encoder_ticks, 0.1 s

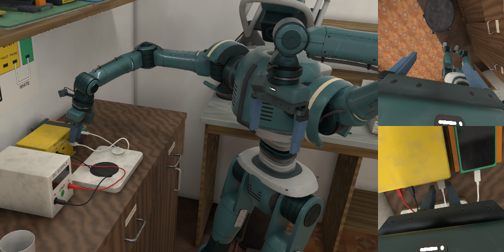R joints 83 65 -90 90 72 -79 75, 517 -429 73, 19 -19 -96, -73 -68 -1, 27. L joints -4 128 34 117 -44 93 -138, 312 276 350, 0 0 -100, 0 -100 0, 110. Torso joints 478. Base. Camera 887 788 713, -52 -74 -43, -83 55 6
2991,2782,1022,3074,2864,1155,2905,27,2000,3504,2440,3382,1550,3112,480,110,478,0,0,2048

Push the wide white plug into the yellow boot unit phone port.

3031,2792,1050,3100,2884,1089,2902,27,2000,3504,2440,3382,1550,3112,480,110,478,0,0,2048
